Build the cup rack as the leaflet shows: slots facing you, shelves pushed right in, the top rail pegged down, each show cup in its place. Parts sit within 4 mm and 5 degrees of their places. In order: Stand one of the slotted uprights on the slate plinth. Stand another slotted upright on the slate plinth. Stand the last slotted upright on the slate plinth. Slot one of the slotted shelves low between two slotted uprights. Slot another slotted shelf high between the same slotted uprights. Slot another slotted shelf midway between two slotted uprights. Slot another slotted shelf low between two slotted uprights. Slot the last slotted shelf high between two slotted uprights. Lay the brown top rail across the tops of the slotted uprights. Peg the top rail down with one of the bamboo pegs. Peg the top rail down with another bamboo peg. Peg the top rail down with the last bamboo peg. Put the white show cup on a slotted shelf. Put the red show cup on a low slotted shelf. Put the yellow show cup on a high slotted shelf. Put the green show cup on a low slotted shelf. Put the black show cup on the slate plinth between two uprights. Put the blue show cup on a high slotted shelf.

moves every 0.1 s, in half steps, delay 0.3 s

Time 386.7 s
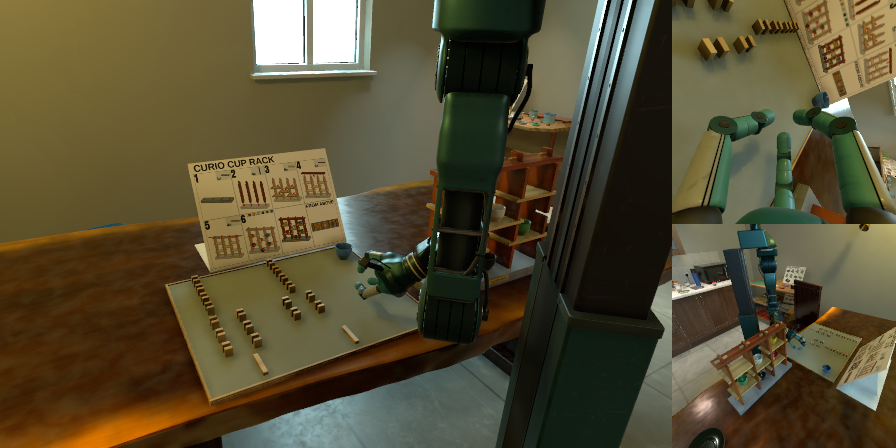C523 R519632484448550569556458572026t500478653i518511652m482511653e542593393

hold
R494500529500504498500
R484502559498508494500
R478502584495510492500
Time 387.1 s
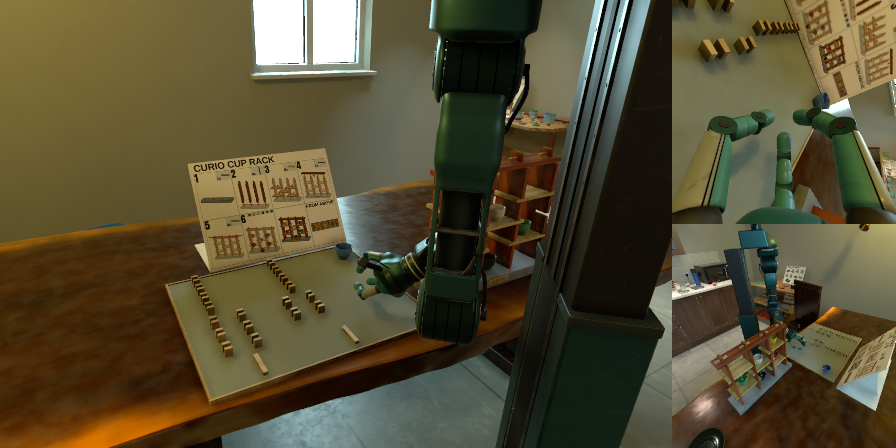C523 R518632484448550569555458572026t500478653i518511652m482511653e542593393

R477500598493510492500
R480496606491510493500
R486492605490508495500
R490490601490508495500
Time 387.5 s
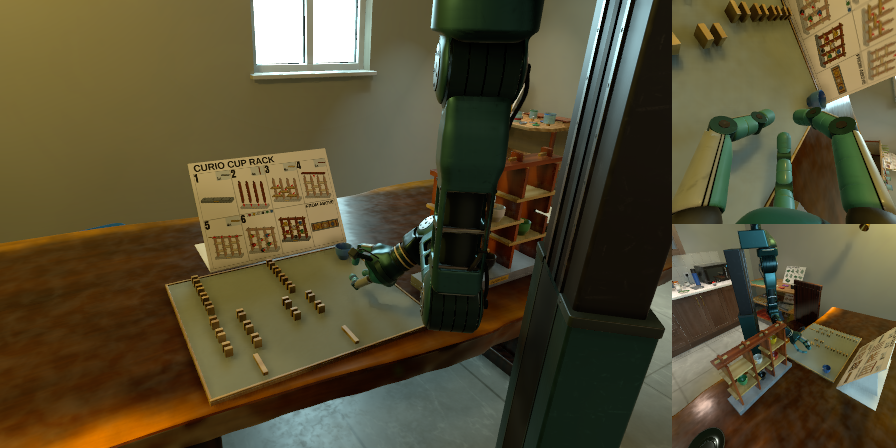C523 R514633501455554571558458569026t500478653i518511652m482511653e546594406

R493490593490506495500
R495492573492504495500
R498492550494502496500
R500494526496502498500
